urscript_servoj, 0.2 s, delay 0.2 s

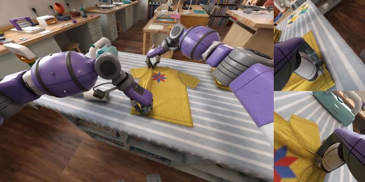R joints 113 32 -75 48 107 -68 -58, 679 -188 15, 4 -1 -100, 40 92 1, 2, tips 16 42 122, 21 59 125, 4 59 125, -13 55 122. L joints 109 28 -82 112 100 -64 -34, 373 -56 15, 0 0 -100, 39 92 0, 0, tips 15 -43 122, 19 -58 124, 4 -55 124, -12 -52 122. Torso joints 342. Base. Head -9 49. Camera 186 -12 359, 65 -10 -75, -15 -99 0
servoj([1.9678, 0.5535, -1.3088, 0.8294, 1.8672, -1.1895, -1.0122]) # right
rq_move(251) # right
set_thumb([0.016, 0.042, 0.122]) # right
set_index([0.021, 0.059, 0.125]) # right
set_middle([0.004, 0.059, 0.125]) # right
set_ring([-0.013, 0.055, 0.122]) # right
servoj([1.9089, 0.4948, -1.4325, 1.9617, 1.7397, -1.1192, -0.5915]) # left
rq_move(255) # left
set_thumb([0.015, -0.043, 0.122]) # left
set_index([0.019, -0.058, 0.124]) # left
set_middle([0.004, -0.055, 0.124]) # left
set_ring([-0.012, -0.052, 0.122]) # left
set_torso([0.342])
set_base([0.000, 0.000, 0.0000])
set_head([-0.1514, 0.8514])

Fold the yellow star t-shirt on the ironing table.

servoj([2.0007, 0.5605, -1.3005, 0.8437, 1.8571, -1.2268, -0.9827]) # right
rq_move(255) # right
set_thumb([0.020, 0.075, 0.103]) # right
set_index([0.019, 0.034, 0.114]) # right
set_middle([0.005, 0.047, 0.119]) # right
set_ring([-0.013, 0.054, 0.122]) # right
servoj([1.9488, 0.4860, -1.3983, 1.9621, 1.7817, -1.1627, -0.5749]) # left
set_thumb([0.021, -0.076, 0.103]) # left
set_index([0.020, -0.036, 0.114]) # left
set_middle([0.005, -0.045, 0.119]) # left
set_base([0.000, 0.000, -0.0001])
set_head([-0.1484, 0.8490])
